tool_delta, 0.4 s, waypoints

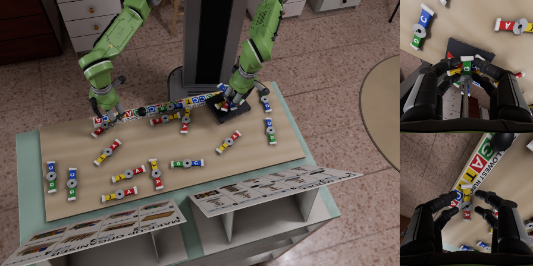R -252 1011 635, -3 100 -3, 78 0 -63, 32, tips 18 -24 146, 18 24 146, -18 24 147, -18 -24 147. L 185 965 699, -6 99 8, -66 2 -75, 22, tips 18 19 146, 18 -18 146, -18 -19 147, -18 20 147. Base. Camera 1063, 5 87 50, 100 -6 0

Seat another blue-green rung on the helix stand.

R500500500500500500501t500500500i500500500m500500500r500500500 L500500500500500500508t500503500i500495500m500495500r500502500 B500500500
